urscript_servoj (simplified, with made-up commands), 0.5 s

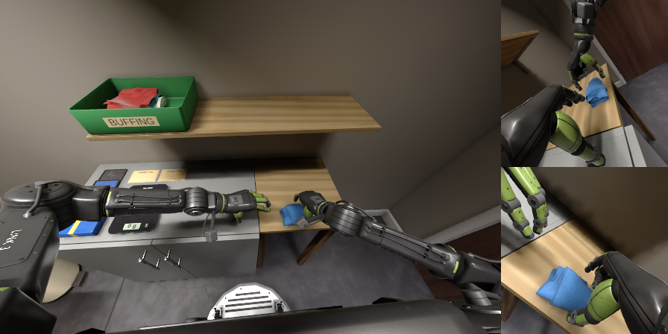R joints 10 61 -45 130 12 -58 61, 386 -219 858, 11 6 -99, 99 12 12, 53, tips 15 0 125, 15 93 126, 6 43 74, -10 40 66, -21 39 59. L joints 72 36 -109 109 54 -9 11, 375 -41 878, 8 -36 -93, -18 91 -37, 96, tips 15 12 123, 21 -101 126, 4 -106 125, -12 -106 121, -28 -102 104. Torso joints 474. Base. Camera 101 -7 1441, 67 -5 -74, -8 -100 0
right: servoj([0.1763, 1.0615, -0.7772, 2.2656, 0.2044, -1.0130, 1.0648])
right: rq_move(114)
right: set_thumb([0.015, 0.000, 0.125])
right: set_index([0.015, 0.093, 0.126])
right: set_middle([0.006, 0.043, 0.074])
right: set_ring([-0.010, 0.040, 0.066])
right: set_little([-0.021, 0.039, 0.059])
left: servoj([1.2484, 0.6231, -1.9051, 1.8961, 0.9429, -0.1639, 0.1874])
left: rq_move(0)
left: set_thumb([0.015, 0.012, 0.123])
left: set_index([0.021, -0.101, 0.126])
left: set_middle([0.004, -0.106, 0.125])
left: set_ring([-0.012, -0.106, 0.121])
left: set_little([-0.028, -0.102, 0.104])
set_torso([0.474])
set_base([0.000, 0.000, 0.0000])

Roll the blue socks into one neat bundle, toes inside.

right: servoj([0.1576, 1.0262, -0.8012, 2.2178, 0.1499, -0.9815, 1.0730])
right: rq_move(111)
right: set_thumb([0.015, -0.001, 0.125])
right: set_index([0.015, 0.094, 0.125])
right: set_ring([-0.010, 0.041, 0.065])
left: servoj([1.2475, 0.6229, -1.9056, 1.8950, 0.9426, -0.1628, 0.1870])
left: set_index([0.021, -0.105, 0.124])
left: set_ring([-0.013, -0.107, 0.121])
left: set_little([-0.028, -0.104, 0.102])
